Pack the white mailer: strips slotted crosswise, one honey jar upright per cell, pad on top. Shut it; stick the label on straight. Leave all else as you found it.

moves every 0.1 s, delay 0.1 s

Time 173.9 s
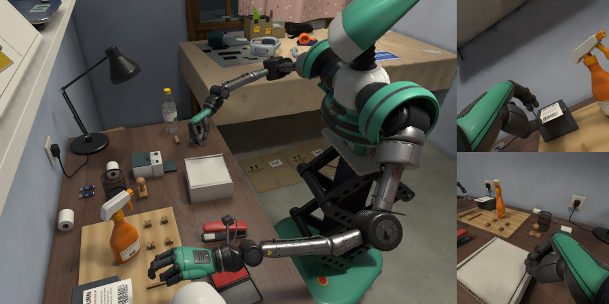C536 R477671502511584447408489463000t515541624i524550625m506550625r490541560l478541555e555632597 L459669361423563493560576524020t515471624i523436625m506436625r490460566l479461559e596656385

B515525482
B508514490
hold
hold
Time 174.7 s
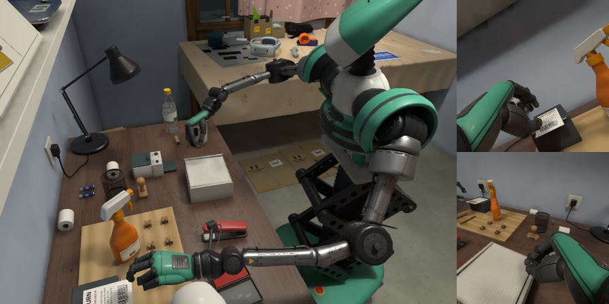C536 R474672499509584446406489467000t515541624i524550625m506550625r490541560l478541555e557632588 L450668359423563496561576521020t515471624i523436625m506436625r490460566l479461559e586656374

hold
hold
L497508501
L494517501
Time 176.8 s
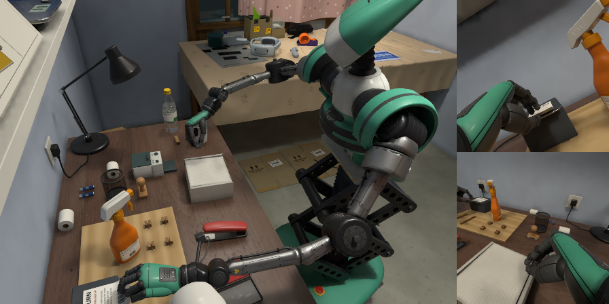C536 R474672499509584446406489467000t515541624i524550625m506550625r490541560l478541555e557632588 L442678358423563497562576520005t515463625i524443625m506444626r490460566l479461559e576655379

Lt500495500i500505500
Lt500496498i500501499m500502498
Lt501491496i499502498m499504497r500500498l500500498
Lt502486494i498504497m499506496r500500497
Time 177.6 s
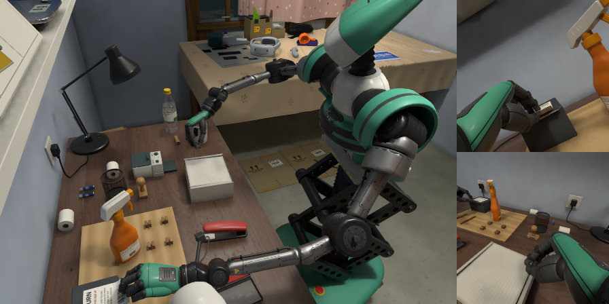C536 R474672499509584446406489467000t515541624i524550625m506550625r490541560l478541555e557632588 L442678358423563497561576520000t515458624i523447625m506447625r491460563l479461556e576655379

L497485499r500500497l500500498
L496482498
L494481498t501489496r500499497l500499498
L494481498
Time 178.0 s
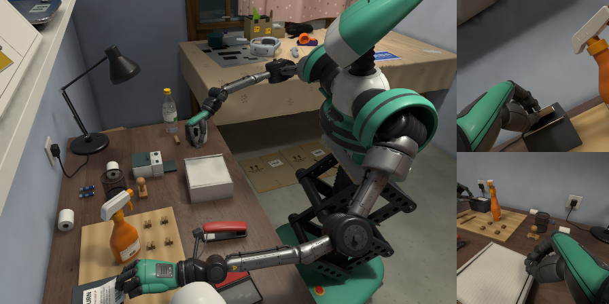C536 R474672499509584446406489467000t515541624i524550625m506550625r490541560l478541555e557632588 L440673358423563497562576520000t515458624i524447625m505447625r491460559l479460554e575653377

L493479497
L495477498i498506498m500506497r499499499l500499498
L504473501
L513471504
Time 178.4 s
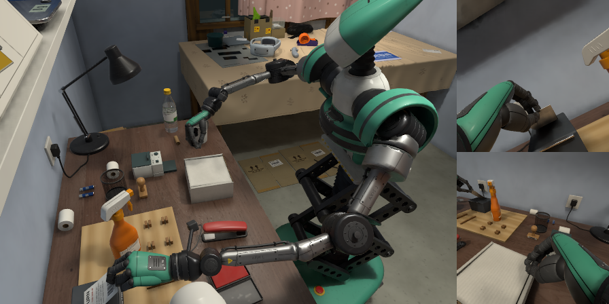C536 R474672499509584446406489467000t515541624i524550625m506550625r490541560l478541555e557632588 L438664357423563497562576520000t515458624i524447625m506447625r490459557l479459552e573648374

L516475505500500501500r500499499
L513482505
L507491502
L502497501
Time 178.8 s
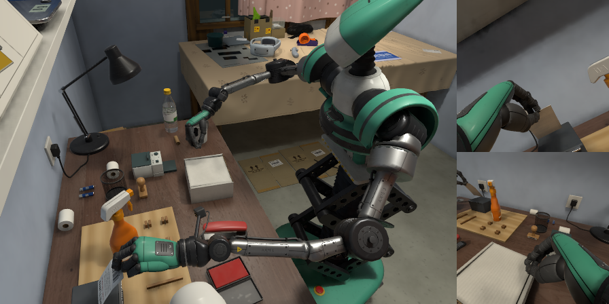C536 R474672499509584446406489467000t515541624i524550625m506550625r490541560l478541555e557632588 L443654359422563497561577520000t515458624i523447625m506447625r490458556l478459551e579647369

hold
hold
hold
hold
L508499507
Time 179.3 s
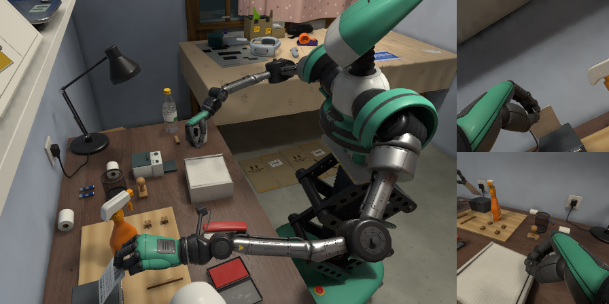C536 R474672499509584446406489467000t515541624i524550625m506550625r490541560l478541555e557632588 L444653359422563497561577520000t515458624i523447625m506447625r490458556l478459551e580647369

L517499515500501500500
L527498525
L535497532
L539498537500501500500e535517502
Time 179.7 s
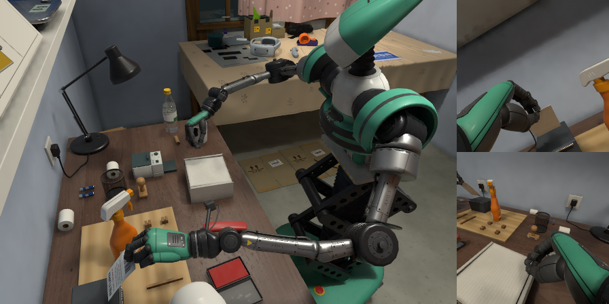C536 R474672499509584446406489467000t515541624i524550625m506550625r490541560l478541555e557632588 L450653365422563498561577520000t515458624i523447625m506447625r490458556l478459551e587651369

L540498539
L539498542500502500500
L537498544
L533499546
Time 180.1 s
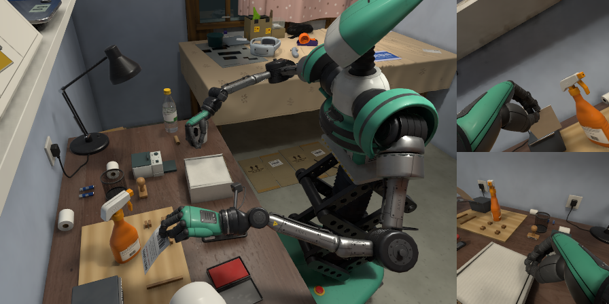C536 R474672499509584446406489467000t515541624i524550625m506550625r490541560l478541555e557632588 L467652381422563499561577519000t515458624i523447625m506447625r490458556l478459551e601659371

L530500548500502500500
L527500551t500489496r500499500e516515519
L524501553500502500500
L521501554500502500500
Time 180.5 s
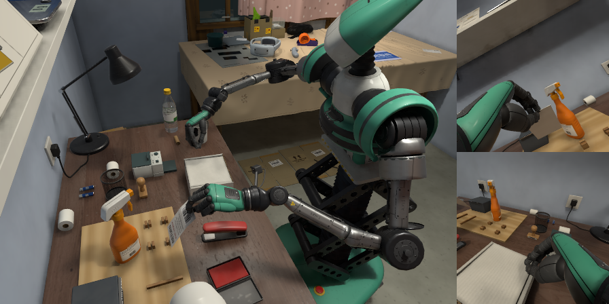C536 R474672499509584446406489467000t515541624i524550625m506550625r490541560l478541555e557632588 L481651401422562500561577517000t515458624i523447625m506447625r490458556l478459551e610666378

L518502555501502500500
L516502555501502500500
L516501555500502500500e502514532
L516501555500502500500e502512532
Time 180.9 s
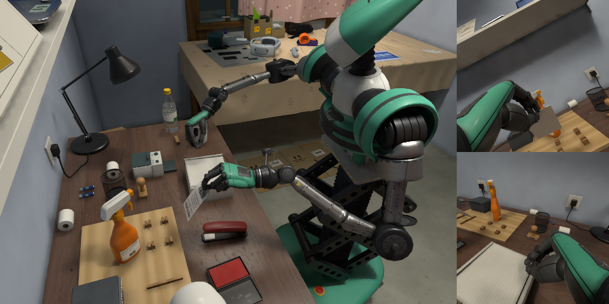C536 R474672499509584446406489467000t515541624i524550625m506550625r490541560l478541555e557632588 L489652424422562503562577517000t515458624i523447625m506447625r490457556l478459551e613673392

L516502555500502500500e503510535
L515502555500502500500e504509537
L512502556500502501500e497506529
L504504556501502500500e481503517
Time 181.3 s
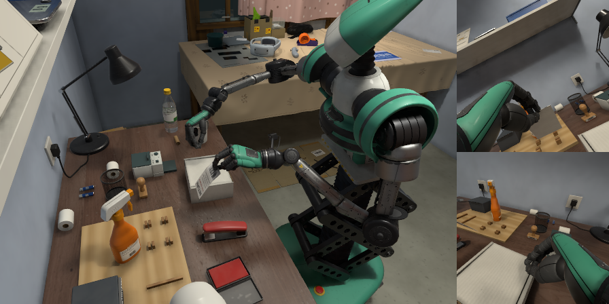C536 R474672499509584446406489467000t515541624i524550625m506550625r490541560l478541555e557632588 L496652448422562504562577515000t515458624i523447625m506447625r490457556l478459551e614678407

L495506555501502500500e465500509
L486508551e454497506
L480509545e456495511
L482506534e470495517
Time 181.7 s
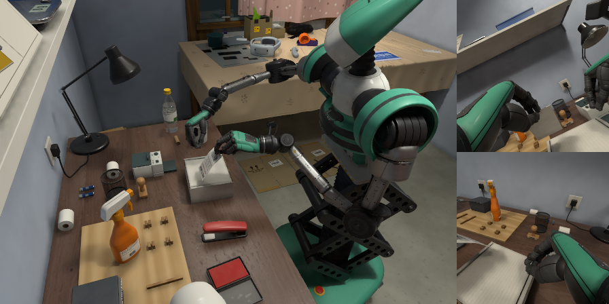C536 R474672499509584446406489467000t515541624i524550625m506550625r490541560l478541555e557632588 L494655471421561506562577514000t515458624i523447625m506447625r490457556l478459551e601678413

L487504523e484497516
L494502512
hold
hold
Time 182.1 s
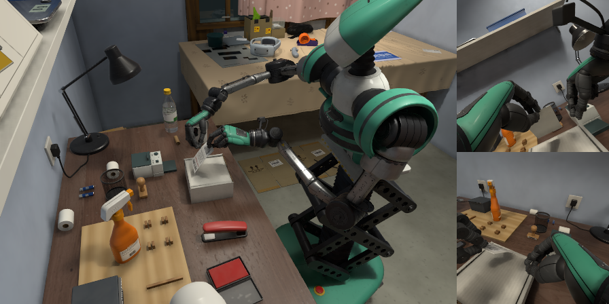C536 R474672500509584446406489467000t515541624i524550625m506550625r490541560l478541555e557632588 L489657482421562506562577514000t515458624i523447625m506447625r490457556l478459551e592677420

hold
hold
hold
L500500499
hold
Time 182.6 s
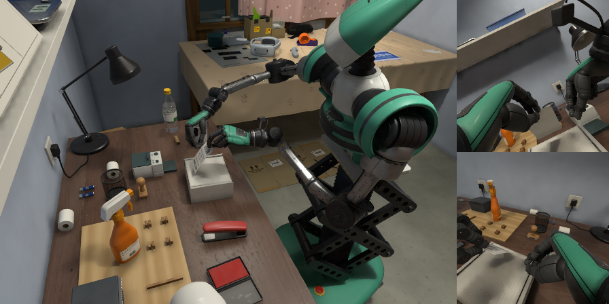C536 R474672499509584446406489467000t515541624i524550625m506550625r490541560l478541555e557632588 L489657482421562506562577514000t515458624i523447625m506447625r490457556l478459551e592677420

hold
L500500500
Lt499489496m500505498
hold
R500500499 L499502500
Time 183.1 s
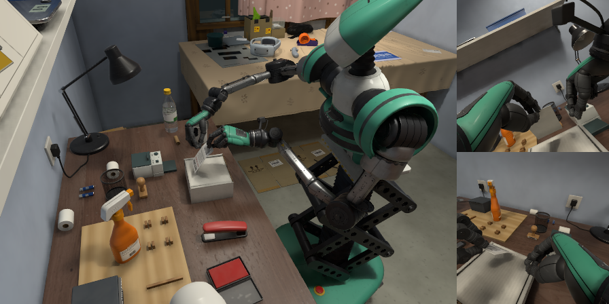C536 R474672499509584446406489467000t515541624i524550625m506550625r490541560l478541555e557632588 L488657482422562506562577514000t514458624i523447625m506447625r490457556l478459551e592677419

R500500497 L498506501
R500499495 L498510501499500501500
R500499495 L498512501
R500500495 L500512501
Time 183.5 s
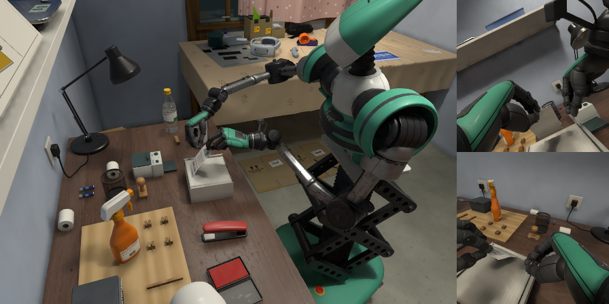C536 R474671498509584446406489467000t515541624i524550625m506550625r490541560l478541555e557632588 L488661482421561506561578514000t514458624i523447625m506447625r490457556l478459551e593677419

R500500495 L504511501
R500500494 L507510502
R500500493 L509510502
R500500491 L510511502500500499500
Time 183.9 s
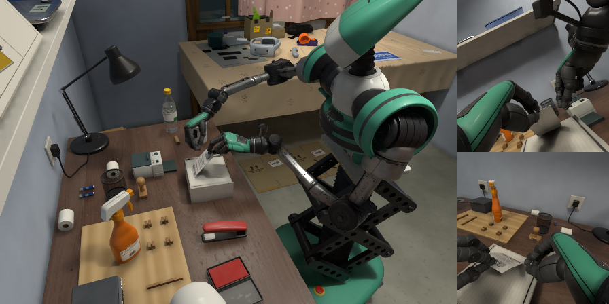C536 R474672496509584446406489467000t515541624i524550625m506550625r490541560l478541555e556633586 L489665483421561506561578514000t514458624i523447625m506447625r490457556l478459551e594677419

R501501488500500501500 L510512502
R503504483 L509512502
R504506480 L507513501
R505508478 L506514501500500499500
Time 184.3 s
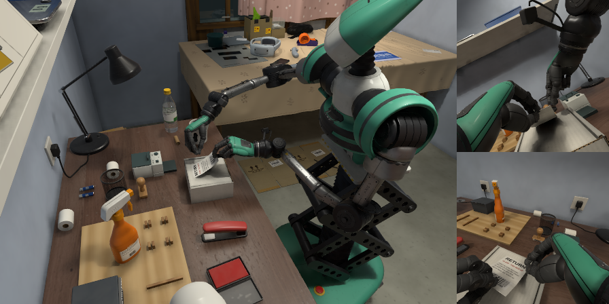C536 R474673490508584446406488467000t515541624i524550625m506550625r490541560l478541555e554635584 L493670484421562506562577514000t514458624i523447625m506447625r490457556l478459551e598678418

R505508478 L505515501
R506508479 L503514501
R505507481 L502511501e500500497
R504505486 L501508500e499500497
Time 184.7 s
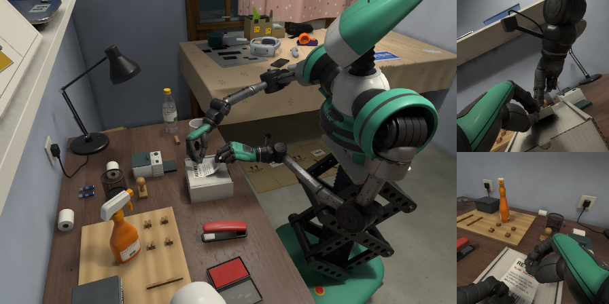C536 R477676481508584446406488467000t515541624i524550625m506550625r490541560l478541555e552640579 L495676484422562506562577514000t514458624i523447625m506447625r490457556l478459551e600678417

Le499500498
hold
R500500500
hold
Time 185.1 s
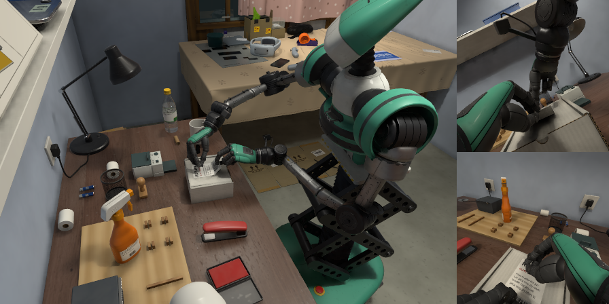C536 R477677478508584446406488467000t515541624i524550625m506550625r490541560l478541555e551642578 L495678484422562506562577514000t514458624i523447625m506447625r490457556l478459551e600678416

R500503500 L500500500
R500509500
R500513500
R500512500
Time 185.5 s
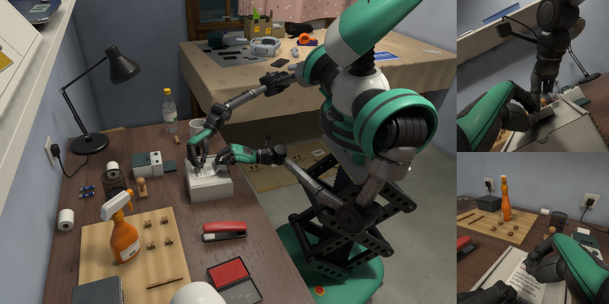C536 R477680478508584446406488467000t515541624i524550625m506550625r490541560l478541555e551642577 L495678484422562506562577514000t514458624i523447625m506447625r490457556l478459551e600678417

R500508500
R500505500
hold
L500500500
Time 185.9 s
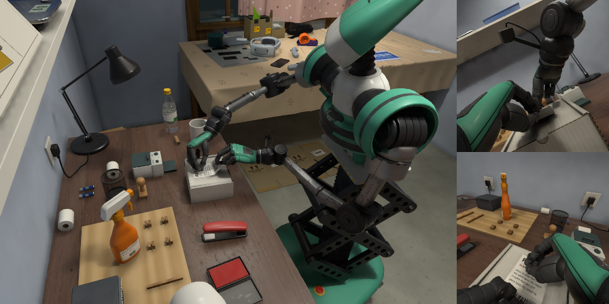C536 R477682478508584446406487467000t515541624i524550625m506549624r490541560l478541555e551643577 L495678484422562506562577514000t514458624i523447625m506447625r490457556l478459551e600678417

hold
hold
Lt500495499i500503499m500503499
R501503501 Lt499500500i500501500m500501500
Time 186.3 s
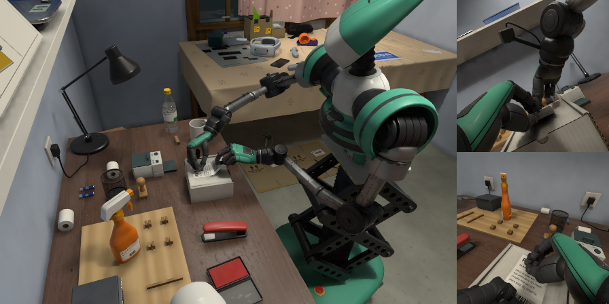C536 R477682478508584446406487467000t515541624i524550625m506549624r490541560l478541555e551643577 L495678484422562506562577514000t514458624i523447625m506447625r490457556l478459551e600678417

Lt500501500i500499500m500499500
Lt500502500i500498500m500498500
Lt500502500i500497500m500497500
Lt500503500i500497500m500497500
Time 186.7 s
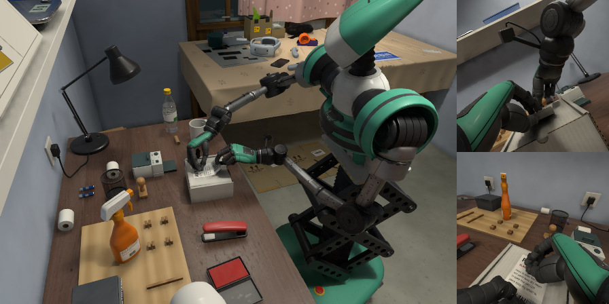C536 R477682478508584446406487467000t515541624i524550625m507550625r490541560l478541555e552643577 L495678484422562506562577514000t514460624i523446625m506446625r490457556l478459551e600678417

Lt500506500i500495500m500494500r500502503l500500502
Lt501507500i500495500r500503504l500501503
Lt501507500r500502506l501502506
Lt501505500l500501504
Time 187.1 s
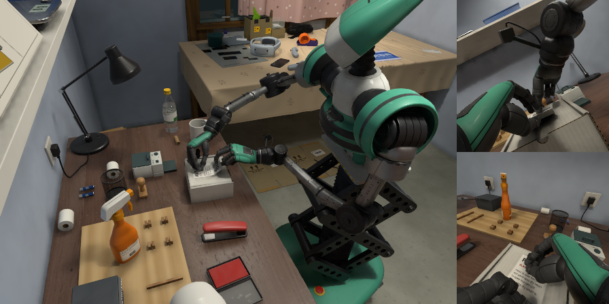C536 R477682478508584446406487467000t515541624i524550625m507550625r490541560l478541555e552643577 L495678484422562506562577514012t514467624i523441625m506440625r490459559l478459553e600678417

L504498501t501504500
L511496503r500500502l500500502
L519490498t501501500i501500500r500500502
R500502500 L524483486t500497500r500500502
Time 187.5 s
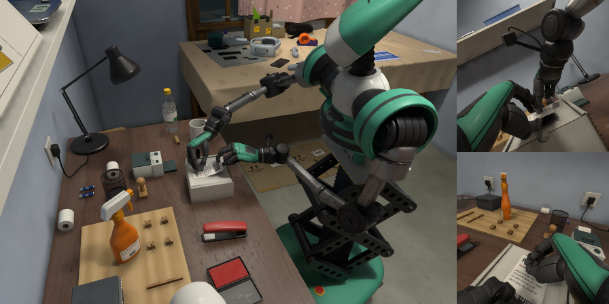C536 R477682478508584446406487467000t515541624i524550625m506549624r490541560l478541555e552643577 L499677485422562506563577514017t515471624i523440625m506439625r490460563l478460557e601678416

R500502500 L524477474r500500502l500500501
L523475465t500497500l500500501
L521474461e518493465
R500503500 L520474461e516491464
